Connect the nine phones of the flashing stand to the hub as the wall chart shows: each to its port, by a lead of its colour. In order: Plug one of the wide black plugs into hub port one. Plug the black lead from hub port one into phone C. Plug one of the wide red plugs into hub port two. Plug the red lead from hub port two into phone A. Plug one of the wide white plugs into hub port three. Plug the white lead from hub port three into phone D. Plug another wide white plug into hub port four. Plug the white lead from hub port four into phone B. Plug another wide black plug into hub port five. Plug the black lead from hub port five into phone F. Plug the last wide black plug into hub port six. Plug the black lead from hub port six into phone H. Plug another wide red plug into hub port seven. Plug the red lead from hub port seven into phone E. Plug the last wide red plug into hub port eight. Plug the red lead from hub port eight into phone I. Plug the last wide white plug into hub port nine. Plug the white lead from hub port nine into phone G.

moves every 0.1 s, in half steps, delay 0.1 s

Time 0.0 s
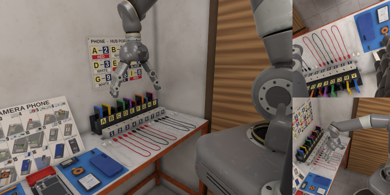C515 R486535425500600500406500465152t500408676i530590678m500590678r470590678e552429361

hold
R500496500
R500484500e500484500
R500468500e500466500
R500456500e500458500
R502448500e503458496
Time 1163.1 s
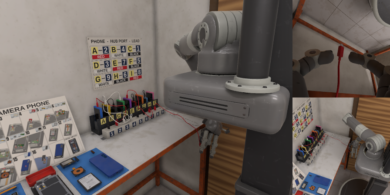C515 R575640490455589505486499401027t500474658i530625657m500524660r470625657e548499479

hold
hold
R497502501499496497500
R492506502499494495500
R487508502498494496500
R490506501499496497500
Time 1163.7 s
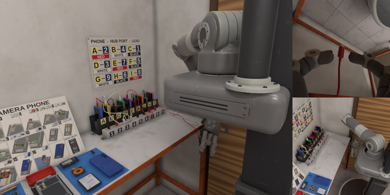C515 R574641490457590503489499401027t500474658i530625657m500524660r470625657e546500479

R496502500
hold
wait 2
Rt500505500m500495500
hold
Rt500505500
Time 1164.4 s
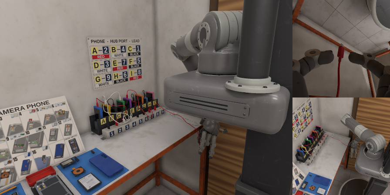C515 R573642490457590503490499401025t500474658i530625657m500523660r470625657e544500479

Rt500504500m500495500
Rm500495500
Rt500503500
Rt500503500m500495500
Rt500504499m500495500
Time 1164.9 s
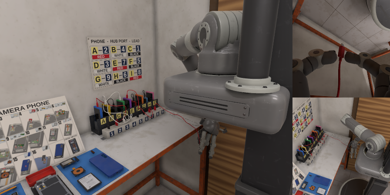C515 R573641490458590503490499400012t500480658i530625657m500516660r470625657e544500479

Rt500504499m500495500
Rt500500499m500499499
Rt500504497i500497503m500493495r500497503
Rt500509495i500493506m500485490r500493506
Rt500512493m500480487r500493506
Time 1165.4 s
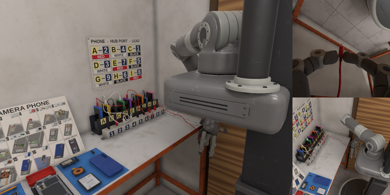C515 R573641490458590503490499400006t500483657i530624657m500512659r470625657e544500479

Ri500492506m500482489r500492506
Rt500512494i500492506m500481488r500492506
Ri500492506r500492506
Ri500492505m500480488r500492505
Ri500492505r500492505
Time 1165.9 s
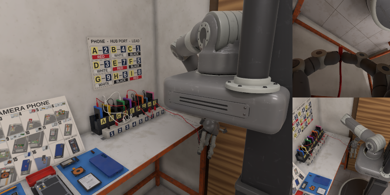C515 R573641490458590503490499400002t500485656i530613666m500510659r470613666e544500479

Ri500492505r500492505
Ri500512491r500512491
Ri500513491r500513491
hold
Ri500511491r500512491
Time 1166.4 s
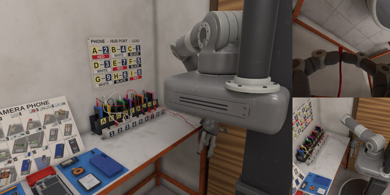C515 R573641490458590503490499400001t500485656i530614665m500510659r470614665e544500479

Ri500509493r500509492
Rr500507494
hold
hold
hold
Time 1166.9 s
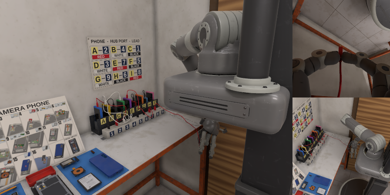C515 R573641490458590503490499400001t500485656i530626656m500510659r470627655e544500479

hold
R505496496
R508488491
R512474488
R513460487
R512440488500498500500
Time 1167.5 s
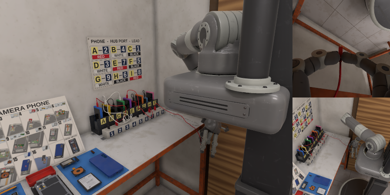C515 R575637488458591503490499400001t500485656i530626656m500510659r470626655e544498479

R511424490
R505414496
R500408500
R493404508499502502500
R489406514499504502500
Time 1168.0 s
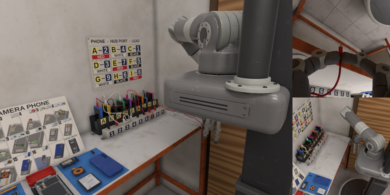C515 R577614487458591503490499400001t500485656i530626656m500510659r470626655e541480478

R480410525499506502500e470428480
R475412534499508502500e468430476
R468416541499510502500e470430473
R463418546501512503500e474432470
R462422547501512503500
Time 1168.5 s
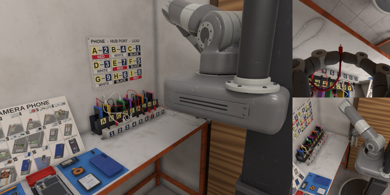C515 R570590496458590507482499402001t500485656i530626656m500510659r470626655e533459472

R460426551501512503500
R460430555501514503500
R459434557501516503500
R456436558502516504500
R453440558502514504500
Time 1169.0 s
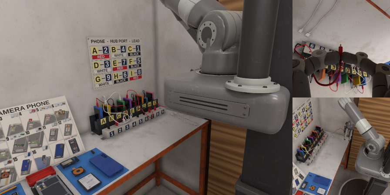C515 R558570511458590514468499405001t500485656i530626656m500510659r470626655e527443463

R451444562502516504500e478474475
R451446566502518504500
R448452567502518504500
R448458567502516504500
R447466569501518505500
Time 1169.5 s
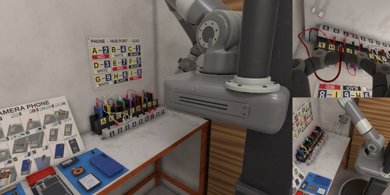C515 R545555529458588522453499412001t500485656i530626656m500510659r470626655e521435455

R445472572503518507500
R444480574503518507500
R441486574503520507500e479520504
R440496576503522507500
R439508578503520507500
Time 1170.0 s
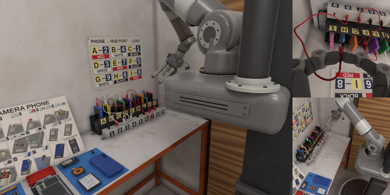C515 R529549550458585531438497422001t500485656i530626656m500510659r470626655e517437455

R442522577503520507500
R444532574505520508500
R449538565505516508500
R461538553504514505500
R474530536502510504500
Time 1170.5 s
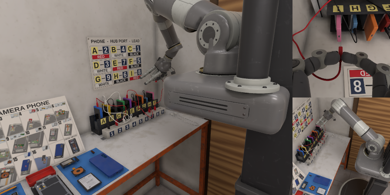C515 R513556570458582539425494434001t500485656i530626656m500510659r470626655e513449461

R483518520503506502500
R494510510
hold
hold
hold
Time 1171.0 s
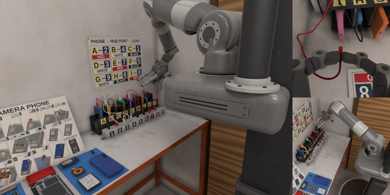C515 R510560574459581542423494437001t500485656i530626656m500510659r470626655e512455463

hold
hold
hold
hold
hold
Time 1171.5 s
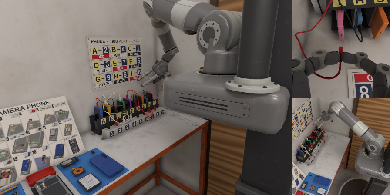C515 R510560574459581542423494437001t500485656i530626656m500510659r470626655e512455463

hold
R495504504
R490510508
R484520516
R477526523
R477528523
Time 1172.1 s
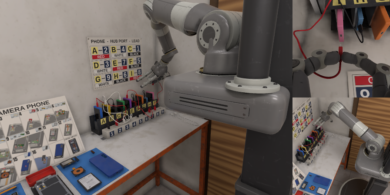C515 R508562576459581542423494437001t500485656i530626656m500510659r470626655e512458464

R479528523
R485526517
R488522512
R491514507
R496508502
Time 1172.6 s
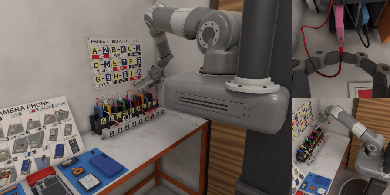C515 R503570582459581542423494437001t500485656i530626656m500510659r470626655e512467467

R499504502
hold
hold
hold
hold
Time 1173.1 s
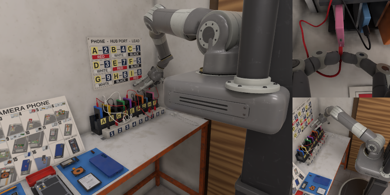C515 R502571582459581542423494437001t500485656i530626656m500510659r470626655e512468468

R501502498500496500500
R501504498502492501500
R501508498503492499500
R501508498501492498500
R501508498
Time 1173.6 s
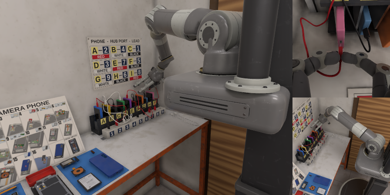C515 R502572582457581541426495433001t500485656i530626656m500510659r470626655e513469468

R503508499500498500500
hold
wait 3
R498502499
hold
R500504500
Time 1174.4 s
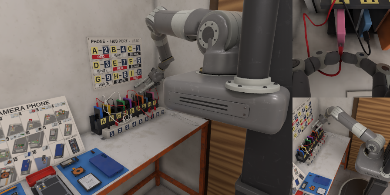C515 R502573582457581540427495432001t500485656i530626656m500510659r470626655e514470469

hold
hold
hold
hold
hold
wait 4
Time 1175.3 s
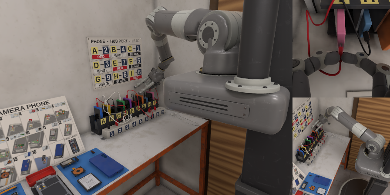C515 R502573582457581540427495432001t500485656i530626656m500510659r470626655e514470469

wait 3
R501502498
R502502497
R502502497
R502502497
R502502497
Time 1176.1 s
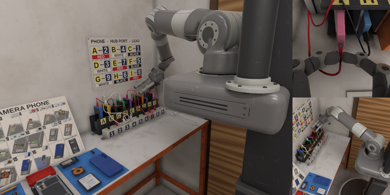C515 R503573581457581540427495432001t500485656i530626656m500510659r470626655e514470469

hold
R501504498
hold
hold
hold
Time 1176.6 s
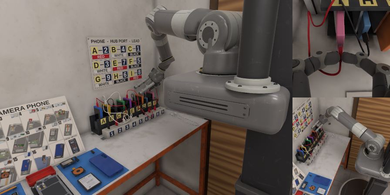C515 R503574581456580540427495432001t500485656i530626656m500510659r470626655e514469469

R501504498
R502504497
hold
R501504498
hold
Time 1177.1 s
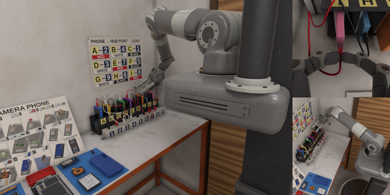C515 R503574581456580541427495432001t500485656i530626656m500510659r470626655e514469469

hold
R501506498
R501508498
R501510498
R500512500
R500512500
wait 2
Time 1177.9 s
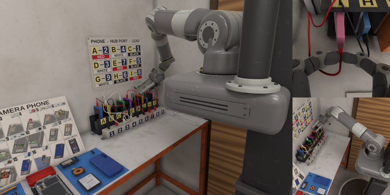C515 R503574581456580541427495432001t500485656i530626656m500510659r470626655e514470469

R500514500
R500516500
R500518500
hold
R500516500
hold
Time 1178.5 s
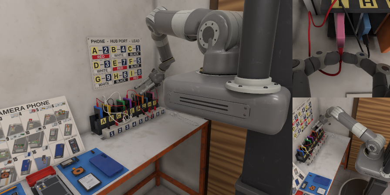C515 R503575580456580541427495432002t500485656i530626656m500510659r470626655e514470469

hold
R500518500
R500520500
R498522499
R498522499
hold
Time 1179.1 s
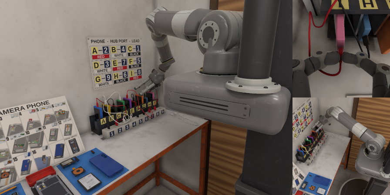C515 R503575580456580541427495432002t500485656i530626656m500511659r470626655e514471469

R500518500
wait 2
R500508500t500493503i500499501m500509502r500498501e492508498
R500502500t500492503m500511502e494504499
R500500500t500491503m500513502r500499501
R499496502i500499501m500507501
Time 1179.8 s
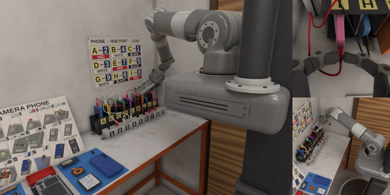C515 R503576580457581540427495432009t500482657i530626656m500515659r470624657e513471469

Rt500499500m500501500
Rm500497500
Rt500502499
hold
Rt500501500
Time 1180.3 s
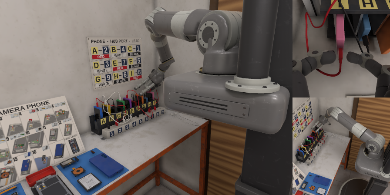C515 R503575581457581540427495432018t500478658i530625657m500520660r470625657e513471469

Rt500499500m500501499
R504498498
R507494492m500501500
R512488488
R518484483
R527478474
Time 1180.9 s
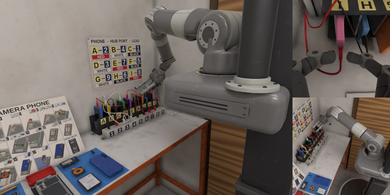C515 R505574579457581540427495432018t500478658i530625657m500520660r470625657e513469468

R532472470
R533472468
R529474471
R522480478
R514488488
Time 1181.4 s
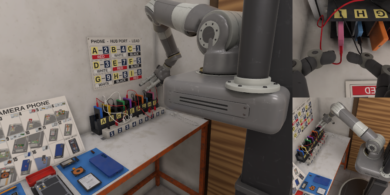C515 R513567571457580541427495432019t500478658i530625657m500520660r470625657e514458465

R506494494
hold
hold
hold
hold
R503496495t500496500m500504500
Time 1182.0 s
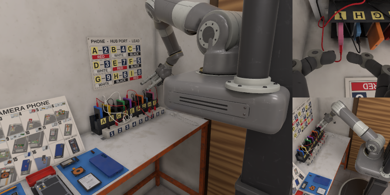C515 R515565570457581540427495432019t500478658i530625657m500520660r470625657e514456464

R508490491
R512482484
R517476475
R524476463498502496500
R532482454494502494500
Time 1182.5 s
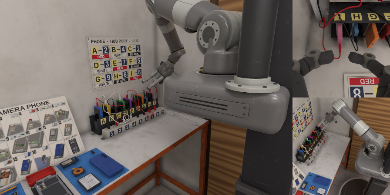C515 R518561565457581540427495432026t500474658i530625657m500524660r470625657e515451462

R537494445492504490500
R542508439487506487500e477482477
R545522429483506482500e470492480
R547530426482506480500e469498481
R550534428482508480500e468504483
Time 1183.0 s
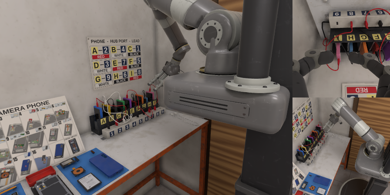C515 R530562547469589533423497436026t500474658i530625657m500524660r470625657e510444456

R549538434482508480500
R545544441481508481500
R542550446480508483500
R542554453480508486500
R537556462482508487500
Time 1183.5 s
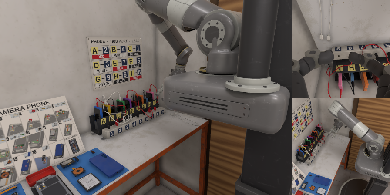C515 R543575530486597519418500442026t500474658i530625657m500524660r470625657e503448454

R536558463482506487500
R536556463484506488500
R531550467485506491500
R526542472486506492500
R519530481492504493500
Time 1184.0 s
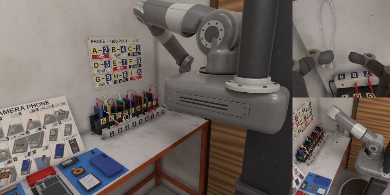C515 R553590520497600504415499448026t500474658i530625657m500524660r470625657e502460459

R511518490496502495500
R506508494
hold
hold
hold
R497504505
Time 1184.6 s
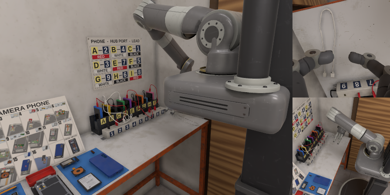C515 R555593518500600501414500449026t500474658i530625657m500524660r470625657e501464460

R496508511
R495516520500502500500
R492522528500504500500
R490530536
R490534543500504500500
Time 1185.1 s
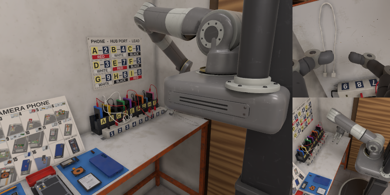C515 R554597522500600500413500450026t500474658i530625657m500524660r470625657e502468462

R490536543
R490536540502504501500
R490536536
R493534531
R496528523
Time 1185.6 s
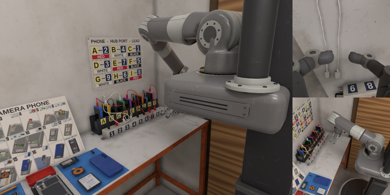C515 R551607533500600500412500453026t500474658i530625657m500524660r470625657e507479467

R496522514
R498516508
R500510504
R501504503
hold
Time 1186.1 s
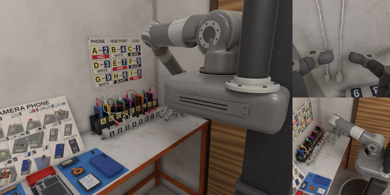C515 R550613537500600500412500453026t500474658i530625657m500524660r470625657e509485469

hold
R498510499
R497520501
R497524501
R498520499
